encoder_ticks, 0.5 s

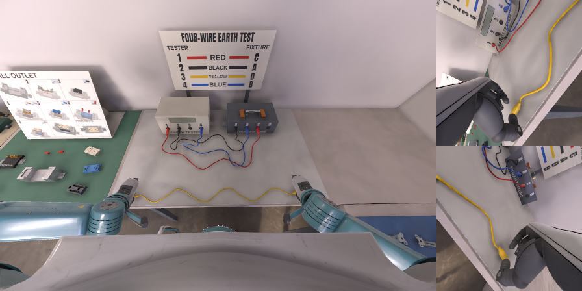R joints -16 51 -32 135 -18 -80 49, 289 -321 15, 0 -41 -91, 100 1 -1, 15, tips 18 26 106, 17 68 108, 7 44 74. L joints 51 67 -111 135 -10 -88 88, 284 334 15, 0 41 -91, -100 -1 0, 15, tips 17 -26 106, 17 -68 108, 6 -44 74. Torso joints 347. Base. Head -1 56. Camera 126 -1 589, 56 -1 -83, -1 -100 0
1868,2626,1688,3580,1848,1141,2602,15,18,26,106,17,68,108,7,44,74,2630,2812,786,3582,1936,1050,3045,15,17,-26,106,17,-68,108,6,-44,74,347,0,0,2048,2041,2684

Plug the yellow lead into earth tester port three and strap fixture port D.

1867,2609,1678,3536,1827,1176,2612,6,18,31,106,18,61,108,7,44,74,2608,2789,785,3535,1921,1069,3064,7,17,-31,106,17,-61,108,6,-44,74,347,0,0,2048,2039,2684
